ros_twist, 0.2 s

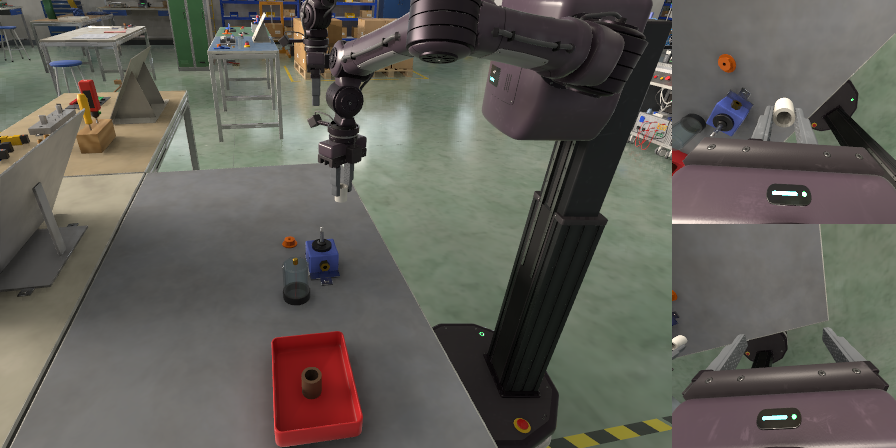R 552 -270 1124, 0 0 -100, 0 -100 0, 110. L 486 54 986, 0 0 -100, -73 -68 0, 29. Camera 523 923 1400, -3 -86 -51, -100 2 2

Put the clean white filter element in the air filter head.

right_twist: {linear: {x: 0.000, y: 0.000, z: 0.000}, angular: {x: 0.00, y: 0.00, z: 0.00}}
right_gripper: {position: 0.110}
left_twist: {linear: {x: 0.042, y: 0.116, z: 0.113}, angular: {x: 0.00, y: 0.00, z: 0.00}}
left_gripper: {position: 0.024}
